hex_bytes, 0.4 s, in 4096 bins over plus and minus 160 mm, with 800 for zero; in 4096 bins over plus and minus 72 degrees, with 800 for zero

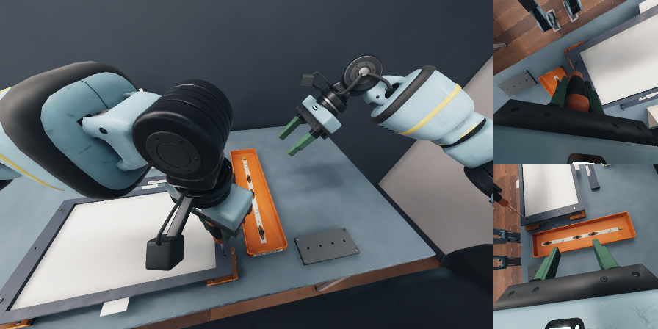R 113 276 364, -64 76 -11, -18 -1 98, 62. L -52 292 131, 0 100 1, -88 0 47, 29. Base. Head -10 45. Camera 490, 0 70 71, 100 0 0

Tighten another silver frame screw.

80080080080080080070980680A7768067FA678FF3800800800800800
